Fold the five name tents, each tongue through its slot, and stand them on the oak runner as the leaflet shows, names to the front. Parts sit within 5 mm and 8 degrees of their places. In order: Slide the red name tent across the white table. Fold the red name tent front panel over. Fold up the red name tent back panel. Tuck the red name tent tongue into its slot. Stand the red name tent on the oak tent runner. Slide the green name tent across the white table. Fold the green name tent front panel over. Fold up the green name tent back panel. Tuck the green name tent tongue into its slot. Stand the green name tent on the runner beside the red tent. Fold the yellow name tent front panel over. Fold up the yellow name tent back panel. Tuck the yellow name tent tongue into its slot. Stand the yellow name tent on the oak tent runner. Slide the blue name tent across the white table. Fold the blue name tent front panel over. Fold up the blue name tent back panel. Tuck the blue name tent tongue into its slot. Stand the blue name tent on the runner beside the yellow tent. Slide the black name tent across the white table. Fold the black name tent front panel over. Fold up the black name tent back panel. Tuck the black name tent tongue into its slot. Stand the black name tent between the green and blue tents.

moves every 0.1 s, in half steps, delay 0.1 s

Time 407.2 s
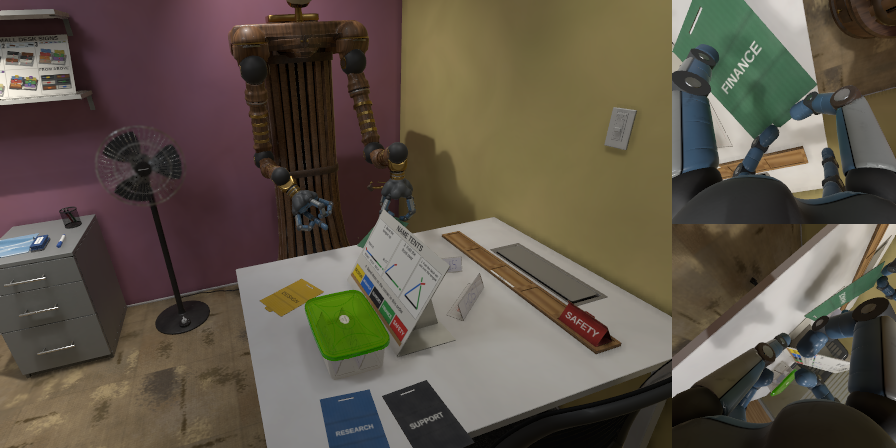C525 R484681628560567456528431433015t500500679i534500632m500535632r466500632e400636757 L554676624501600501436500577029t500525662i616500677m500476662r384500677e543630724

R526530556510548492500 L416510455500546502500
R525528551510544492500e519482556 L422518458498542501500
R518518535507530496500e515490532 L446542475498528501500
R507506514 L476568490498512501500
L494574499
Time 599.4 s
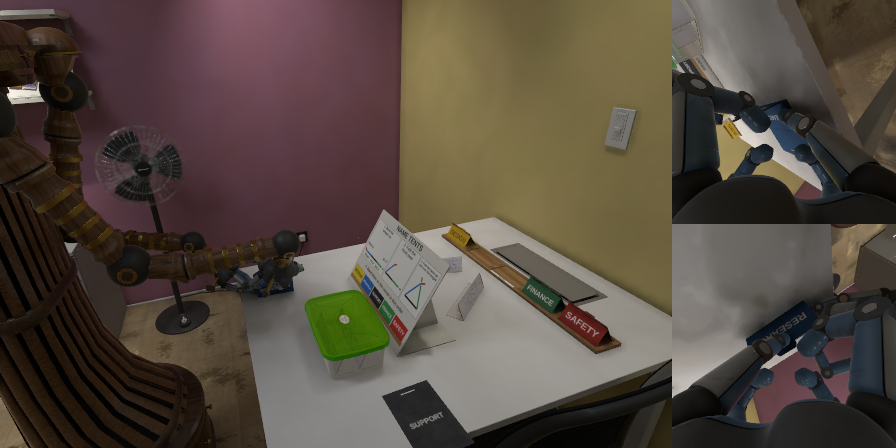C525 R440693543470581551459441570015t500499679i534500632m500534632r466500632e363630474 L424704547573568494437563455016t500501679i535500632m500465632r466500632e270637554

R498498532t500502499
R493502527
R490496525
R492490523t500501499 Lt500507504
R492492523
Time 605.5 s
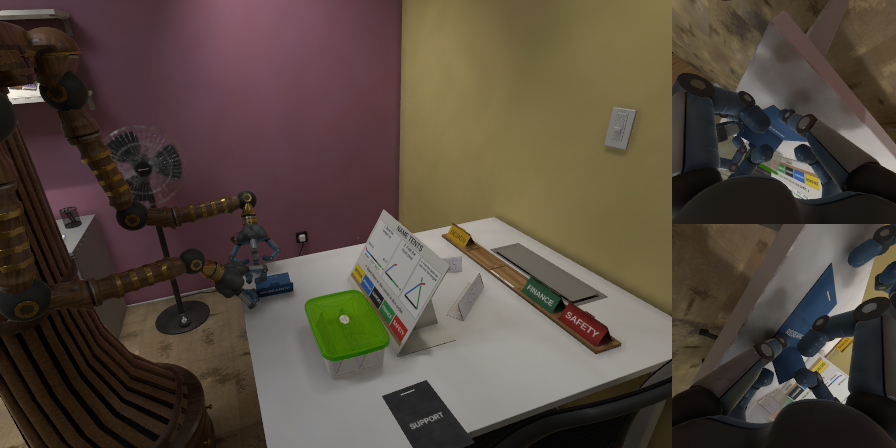C525 R425705545558571541574433511012t500503677i534500632m500534632r466500632e304639451 L417703580516581443478559578016t500501679i535500632m500465632r466500632e311638577

Rt500498501 L503512482
L503504482t500501501
Rt500496502 L503502482
Rt500494503 L503500482
Rt500493503 L500492488t500504503
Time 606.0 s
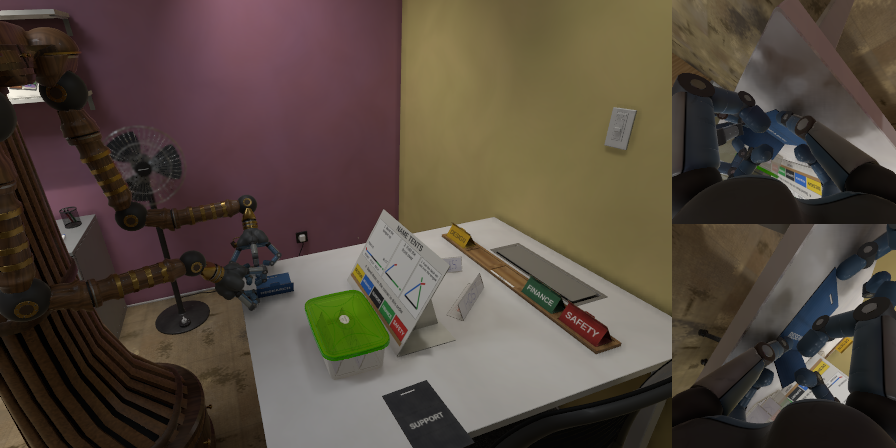C525 R425705544558571541574433511009t500506676i534500632m500534632r466500632e304639451 L418705576516581443478559578012t500497677i535500632m500465632r466500632e311638576

Rt500491505 L499486492t500505503
Rt500490505 L499484496
L498484498t500502501
Rt500490505 L501482496t500499499
R496504499t500489506 L501478494t500498499
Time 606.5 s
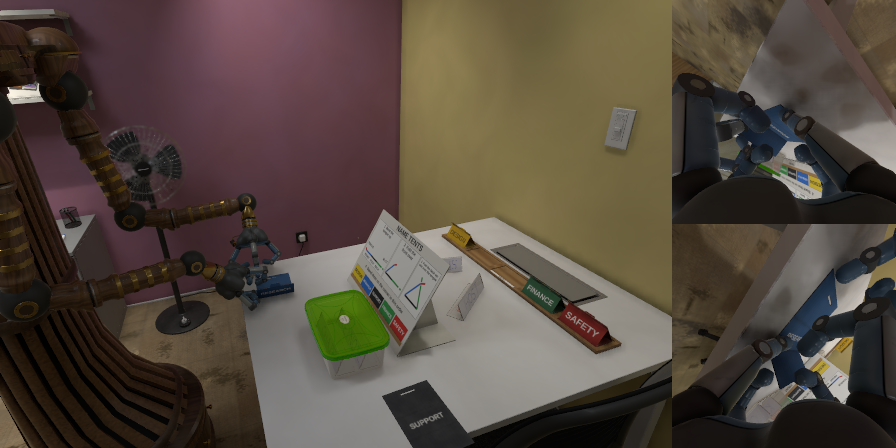C525 R425705544558571541574433511011t500504676i534500632m500534632r466500632e305639451 L418702574516581443478559578018t500503680i535500632m500465632r466500632e310639576

L501474494t500498499
Rt500489507 L501472492500502500500t500499499
R496504499 L502472488498508498500
R496504501t500487507 L505472485497514493500
R496502501t500489506 L505474483498516489500
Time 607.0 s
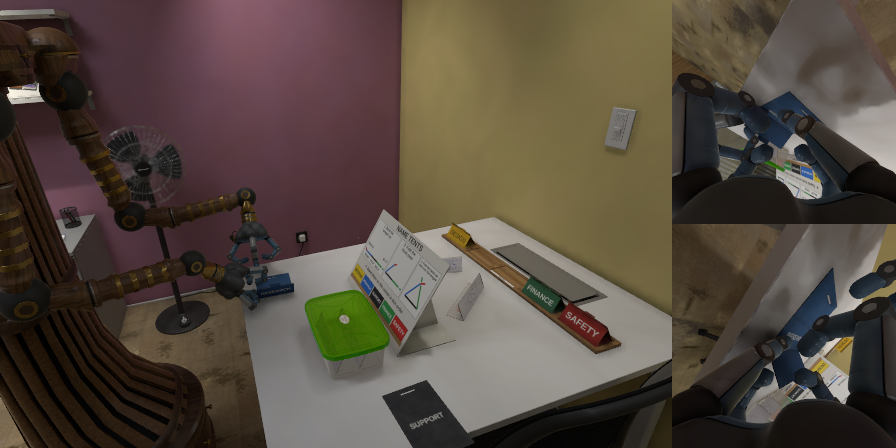C525 R425705544558570541574433511011t500504677i534500632m500534632r466500632e304639451 L419695572515580442482559578015t500500678i535500632m500465632r466500632e311638576

Rt500484507 L505478485498518489500
R494502499 L498492502497518491500
R494502499t500485507 L492508523497518491500
R496502499t500488506 L491528539498518489500
Rt500489505 L493544541498516489500
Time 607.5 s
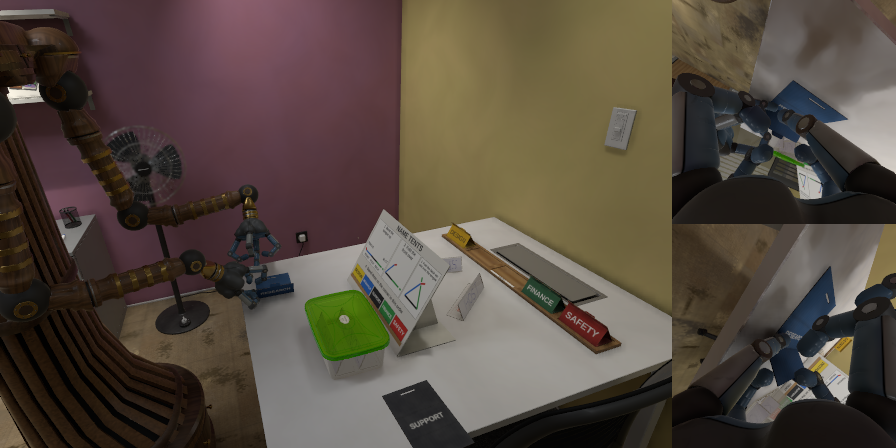C525 R425704544558570541573433511015t500499679i534500632m500534632r466500632e304639451 L419693573512578438502562579015t500500678i535500632m500465632r466500632e314638577

Rt500488505 L499550520497516491500
L507544497499516492500
R496504499t500490505 L516524478502516490500
L520500469500516490500
L518478469500516490500
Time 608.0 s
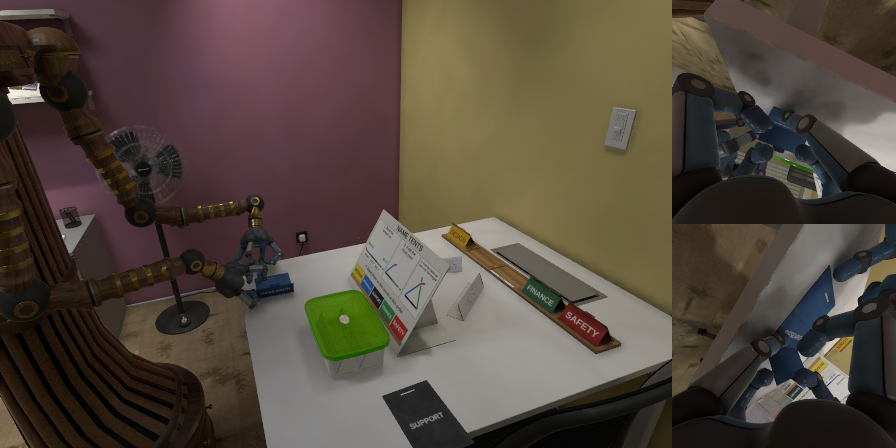C525 R425704544558570541574433511016t500498679i534500632m500534632r466500632e304639451 L421703574509575435520563575015t500500679i535500632m500465632r466500632e320636579

Rt500491504 L511466471500516490500
L508466467499518492500
L509472461497518491500
L511480459498516489500
Rt500492504 L513490460497516491500
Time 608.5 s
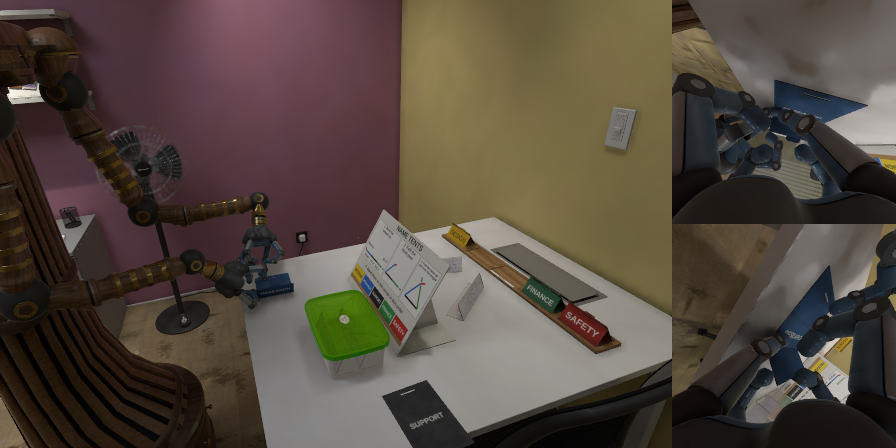C525 R425704544558570541574433511016t500499679i534500632m500534632r466500632e304639451 L424696564504574433538561570015t500500679i535500632m500465632r466500632e323635578

L512498464499510496500
L510502467
L505506470
Rt500492504 L504506476
Rt500493504 L503506484
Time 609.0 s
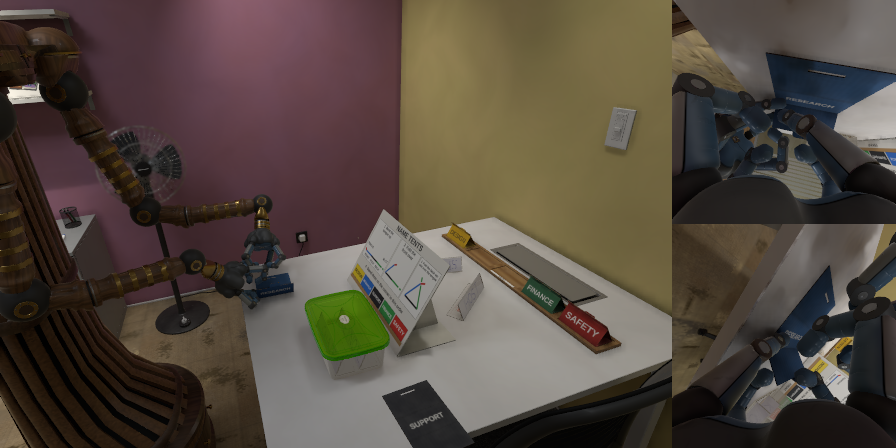C525 R425704544558570541574433511016t500499679i534500632m500534632r466500632e304639451 L427696555502573432544560567015t500500679i535500632m500465632r466500632e325635577

R496502499
L493494517
R496502499t500494503 L485486540
Rt500494502 L482496554
R496500499t500495502 L482508556
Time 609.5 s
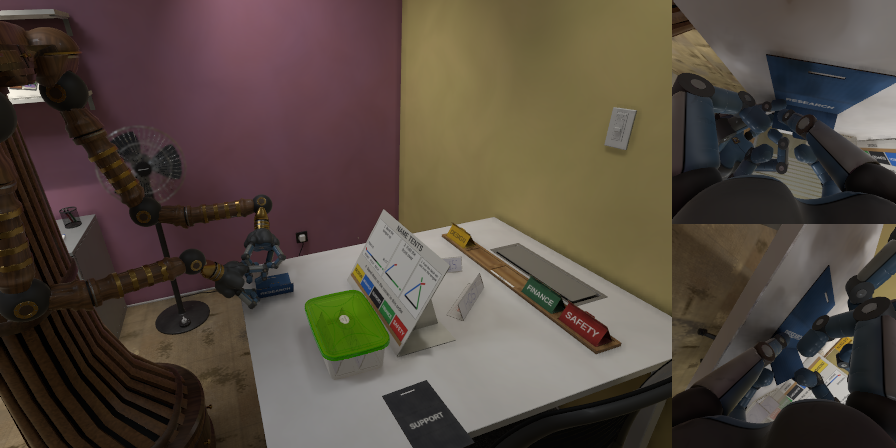C525 R425703544558570541574433511015t500499680i534500632m500534632r466500632e304639451 L426695560503573432543560567015t500500679i535500632m500465632r466500632e324635578

R498496500t500493503 L489508541499494504500
R502492498 L496502522499486508500
R504490499t500495502 L498500512501482508500
R504488499t500498501 L499500508501482508500
R504488499 L501498504498482510500
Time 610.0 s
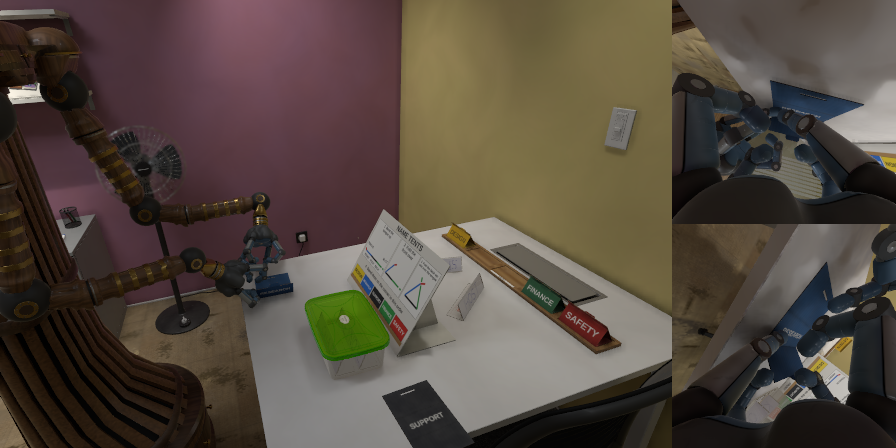C525 R426702544557571541574434511021t500493682i534500632m500534632r466500632e305639451 L424697568506573432533563571015t500500679i535500632m500465632r466500632e322636579

R504488499t500505498 L504498503498484510500
R504490499t500506497 L504500501501484508500
R501490496 L502500500501482508500
R484490487502498500500 L502498500498482510500
R467492478504494501500 L502498500498482510500
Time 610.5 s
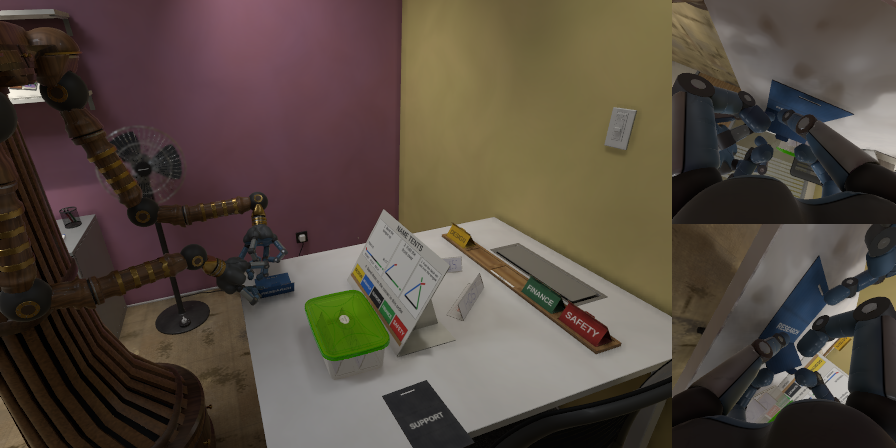C525 R427699544557571541574434511015t500499679i534500632m500534632r466500632e303639450 L425697569511573433514566574015t500500679i535500632m500465632r466500632e321636579

R460496473506494499500 L502498498499484508500
R462496473506494499500 L502498498499484508500
R477494470504494501500 L504498501499482508500
R494490466504494501500 L506500501501482508500
R502488464504494501500 L506500501500484510500
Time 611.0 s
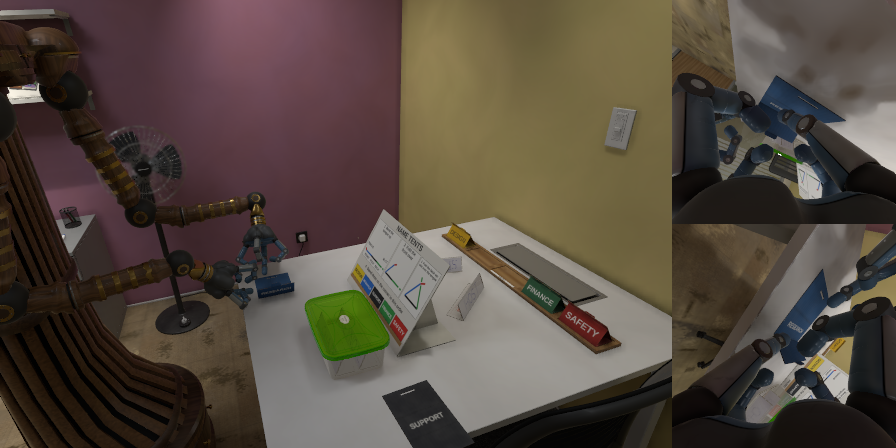C525 R418698536554569548574433513015t500500679i534500632m500534632r466500632e294637444 L427697569516574434496567574015t500500679i535500632m500465632r466500632e319637578

R504488464504494501500 L504498501498484510500
R514490466504494501500 L504496501499482508500
R526492468504494501500 L504498501499482508500
R531492471506494501500 L504500501499482508500
R533494473506494501500 L504500501499484508500
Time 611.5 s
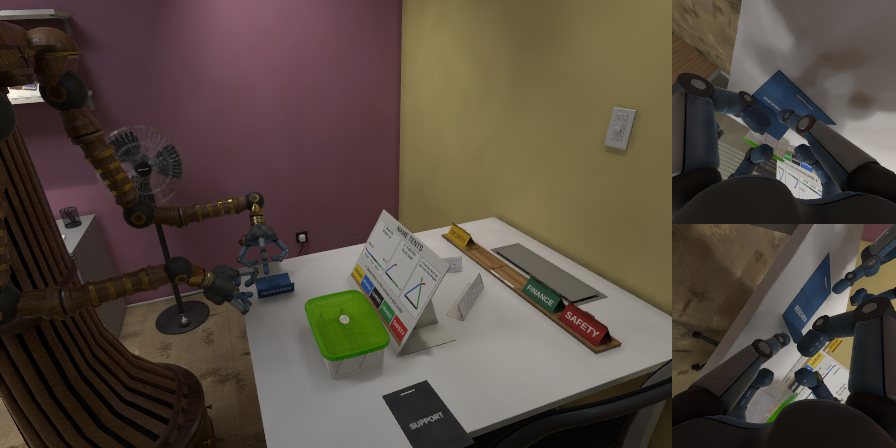C525 R422695527551567553573433514015t500500679i534500632m500534632r466500632e295637441 L429697570520575436478567571015t500500679i535500632m500465632r466500632e317637577

R538496482504494501500 L504498501501484508500
R544496493504494501500 L504498501500482510500
R549496500504494499500 L504498499498482510500
R549498500504494501500 L504498501499484508500
R544498504504494501500 L504498501499484508500
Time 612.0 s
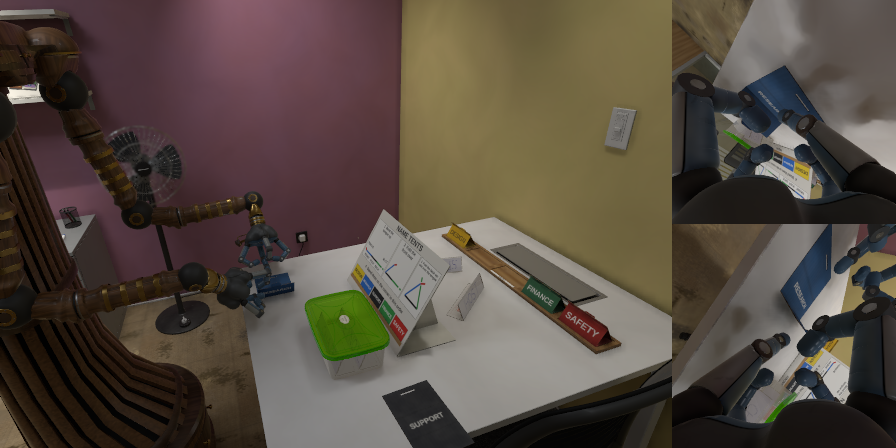C525 R434694525547565559572433516015t500500679i534500632m500534632r466500632e306639445 L430697570523576439460564565015t500500679i535500632m500465632r466500632e316637577

R541498511504494501500 L504498501499482508500
R542498513504494501500 L504498501499482508500
R538498513504496501500 L504498501499484508500
R521498506502498500500 L502500498499490506500
R506498501 L500500498
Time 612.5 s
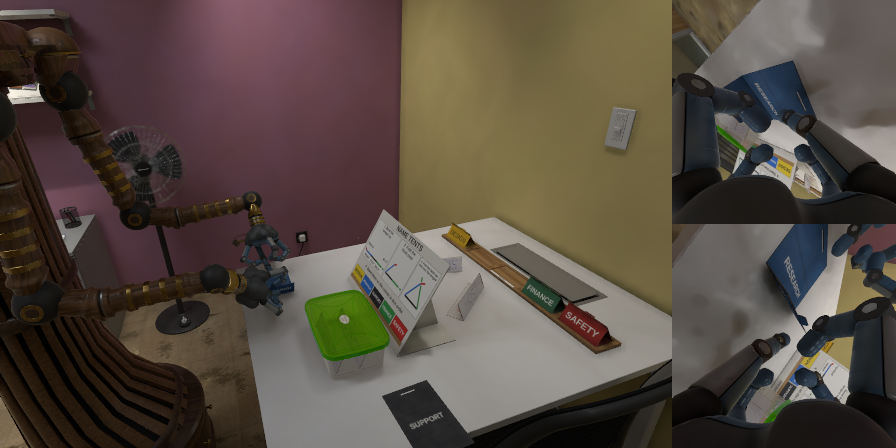C525 R446694528544563564572433517015t500500679i534500632m500534632r466500632e316640449 L432697570526577442445561557015t500500679i535500632m500465632r466500632e315637576

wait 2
L498498500
hold
L498498500
hold
L496498499
hold
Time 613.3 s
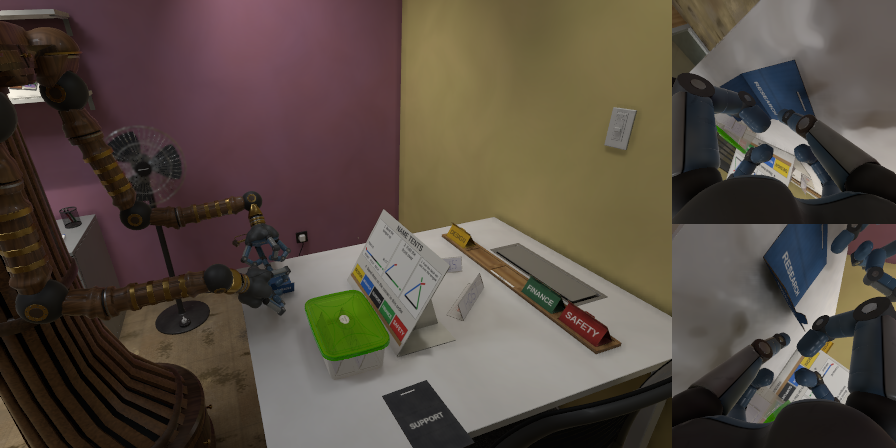C525 R446694528544563564572433517015t500500679i534500632m500534632r466500632e317640450 L432697570526578442445561557015t500500679i535500632m500465632r466500632e315638576

L498498500
hold
R498480500498502500500 L500480500502504498500
R498446500494506499500 L500444500505514495500
R498422500492508499500 L498420500507520493500
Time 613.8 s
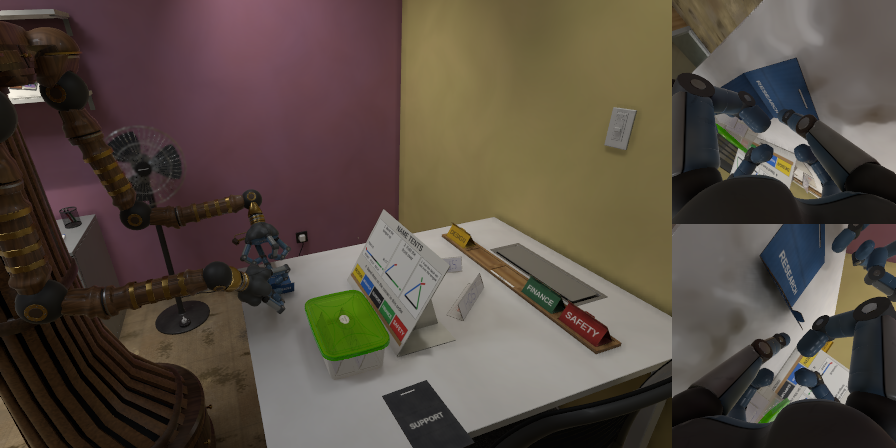C525 R446688528545564562572433516015t500500679i534500632m500534632r466500632e316640449 L432692570525578443449561561015t500500679i535500632m500465632r466500632e316637576

R496416501492510499500 L496414499507520493500
R481430513492510499500 L482428509507522493500
R460456530490510498500 L459452523508524491500
R444484543490512498500 L442480532506524491500
R437504548490512498500 L435504535505522493500
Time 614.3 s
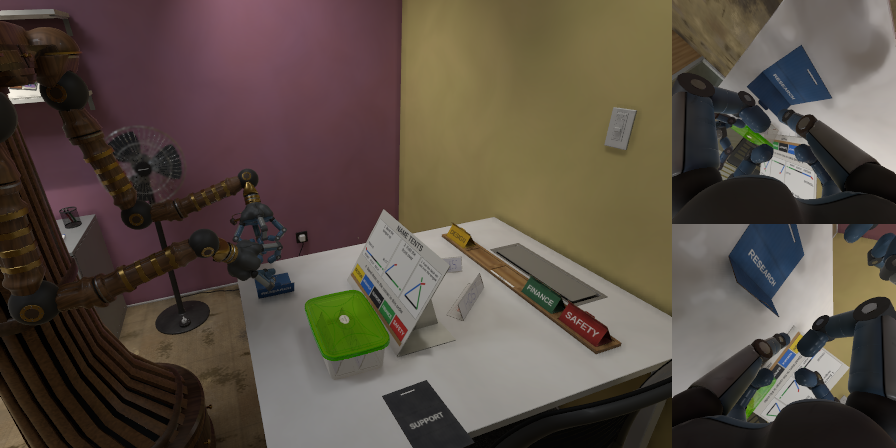C525 R439674533552568551573433515015t500500679i534500632m500534632r466500632e311640448 L424676575520581444468559574015t500500679i535500632m500465632r466500632e314638577

R437520548492508499500 L444526529503516494500
R441528545492508497500 L467548517503508496500
R456538533494506499500 L487560506
R475552516 L498562502500502500500
R489560506500500500500 L498562500
